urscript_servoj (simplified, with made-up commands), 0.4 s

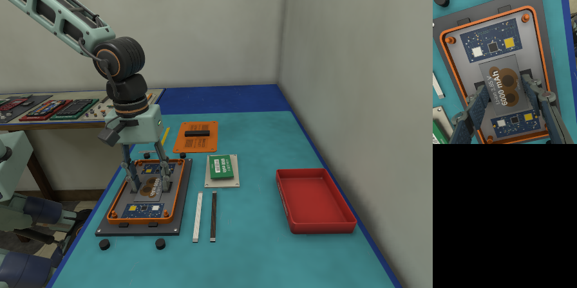R joints 25 27 -10 101 6 52 -104, 444 -269 34, 1 0 -100, -92 40 -1, 58. Torso joints 221. Base. Camera 435 -749 400, 30 80 -52, 93 -38 -4
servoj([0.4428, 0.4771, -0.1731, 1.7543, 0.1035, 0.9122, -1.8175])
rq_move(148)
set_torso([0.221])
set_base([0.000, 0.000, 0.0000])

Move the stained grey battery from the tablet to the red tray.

servoj([0.4403, 0.4658, -0.1736, 1.7518, 0.1006, 0.9253, -1.8135])
rq_move(157)
